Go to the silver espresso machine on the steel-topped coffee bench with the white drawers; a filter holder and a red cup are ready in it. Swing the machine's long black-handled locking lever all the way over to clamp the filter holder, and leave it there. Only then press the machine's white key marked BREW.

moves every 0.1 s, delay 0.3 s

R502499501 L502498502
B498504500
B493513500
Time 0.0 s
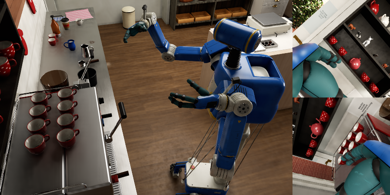C543 R485655538514483403409536480096t515488623i521606624m504606625e540727608 L532645418423489563562506578096t515512623i521394624m504394625e582734391

L503499499 B487526500
B480539500
B475548500
B473553500
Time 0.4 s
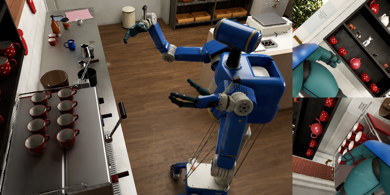C543 R486656537514482403409537480096t515488623i521606624m504606625e541727605 L532645418423490563562507578096t515512623i521394624m504394625e583734388

R504496486 B472555500
B473552500
B476546500
B481537500
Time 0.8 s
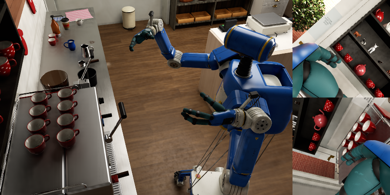C543 R496655514514483403409536480096t515488623i521606624m504606625e548727585 L542645394423489562562506578096t515512623i521394624m504394625e591734369

B486526500
B493512500
hold
hold
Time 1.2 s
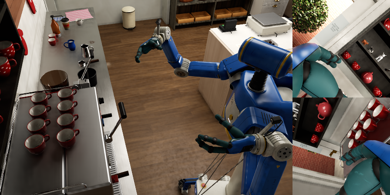C543 R503655491514484402409537481096t515488623i521606624m504606625e557727565 L550646371423489563562505578096t515512623i521394624m504394625e599734348

hold
hold
hold
hold
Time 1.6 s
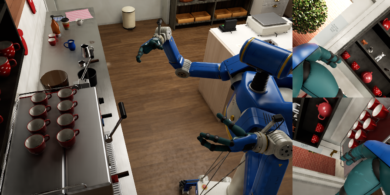C543 R503655494514482403409537480096t515488623i521606624m504606625e559728563 L550645374423490563562507578096t515512623i521394624m504394625e601733345

hold
hold
hold
hold
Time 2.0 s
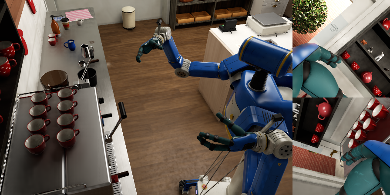C543 R504655492514483403409537480096t515488623i521606624m504606625e558727562 L551645372423489563562506578096t515512623i521394624m504394625e600734345

R502499505 L497499510498500499500t500497501i500503501m500504500
L491502514496501499500t500489501i500512501m500512500
L481507523494501497500t500488501m500512500
L472511531491502496500t500488500i500511500m500512500
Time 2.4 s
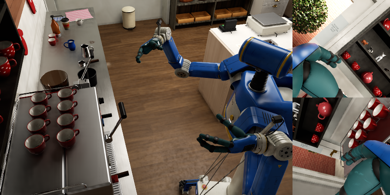C543 R503655492514483403409537480096t515488623i521606624m504606625e558727562 L550646372423490563562506578096t515512623i521394624m504394625e600734345

L466513537489502495500t500489500i500510500m500511500
L465513540488502495500i500505500m500503500
L464513542487502495500i500503500m500504500
L465513541486502494500t500492500i500504500m500503500
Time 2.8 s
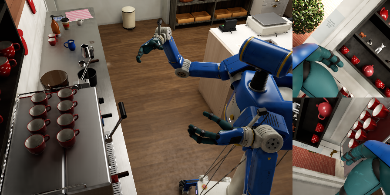C543 R504655492514483403409537480096t515488623i521606624m504606625e558727562 L539650384424501565565512575070t515496624i521411626m504411625e600731344

L464514541486502494500t501481498i500512499m500508499
R502498501 L465514540486503494500t500497500i500503500m500502500
L464514541485503494500t500507500i500497500m500499500
L465514540484503494500i500494500e510432501
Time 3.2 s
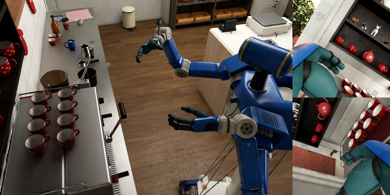C543 R504655493514483403409537480096t515488623i521606624m504606625e558727562 L526656398426518565567519571057t515488625i521416626m504415625e600723343

L474510530488502495500e514435505
L484507522492501496500e514448506
L490504514494501497500e506464508
L490503511494501498500e492481507
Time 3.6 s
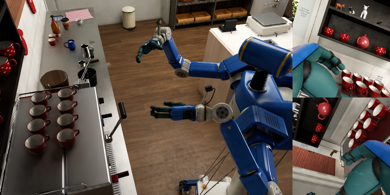C543 R503655492514483403409537480096t515488623i521606624m504606625e558727562 L511664414431537562572527564059t515490624i521416625m504416625e601702342

L489503511494501498500e475501505
L485506516493501497500
L476510524488502494500
L470514531484503493500
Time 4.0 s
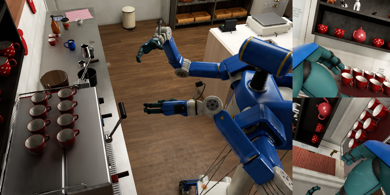C543 R504655493514483403409536480096t515488623i521606624m504606625e558727562 L506667419434546559574530560060t515491624i521415625m504415625e604687345

L470515534482503492500
L473514532482503492500
L478512529482503493500
L481512525482503493500
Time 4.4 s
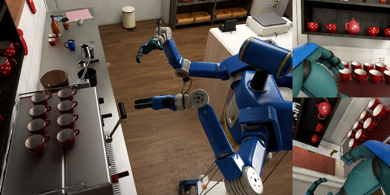C543 R503655492514483402409537480096t515488623i521606624m504606625e558727562 L494673430441563550579534551060t515491624i521415625m504415625e577693354

L483512521482503493500
L483512518483503492500
L485512515483503492500
L487512513482503493500
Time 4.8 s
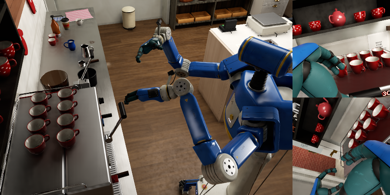C543 R504655493514483403409537480096t515488623i521606624m504606625e558727562 L486679439449578537584536540060t515491624i521415625m504415625e565692363

L490511510483503493500
L494509508485502494500
L497506504489501495500
L500502502493501498500
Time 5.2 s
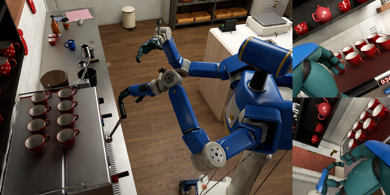C543 R503655493514483403409537480096t515488623i521606624m504606625e558727562 L480685444461591515590534526060t515491624i521415625m504415625e555689376

L501500500
hold
L501499499500500500500
hold
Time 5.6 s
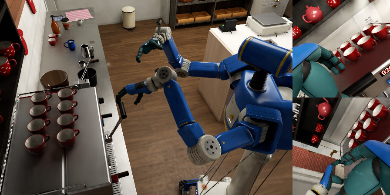C543 R504655493514483403409537480096t515488623i521606624m504606625e558727562 L479688445465594506592533521060t515491624i521415625m504415625e553687380

Lt500495500i500504500m500503500
L499501502t500494500i500505500m500505500
L495505504t500494500i500505500m500505500
L490512505500499500500t500495500i500505500m500505500e496504505
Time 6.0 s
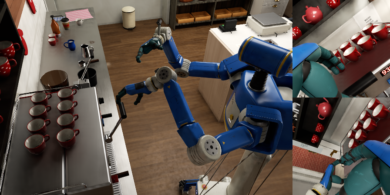C543 R504655493514483403409537480096t515488623i521606624m504606625e558727562 L479688445465594505592533520059t515490624i521416625m504416625e553687380

L487517506501499500500i500505500m500505500
L488520505t500496500i500505500m500505500
L490520504t499496500i500505500m500505500
L493518502500499500500t499496500i500505500m500505500
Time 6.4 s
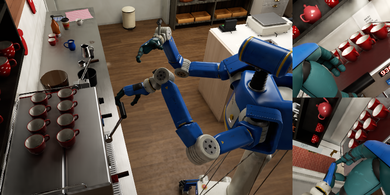C543 R504655493514483403409537480096t515488623i521606624m504606625e558727562 L475691446466594505592533521047t516484624i521422625m504422625e552688381

L496513501t500496500i500505500m500505500
L498509501t500496500i500505500m500505500
L500506500t500496500i500505500m500505500
L501502500t500495500i500505500m500505500
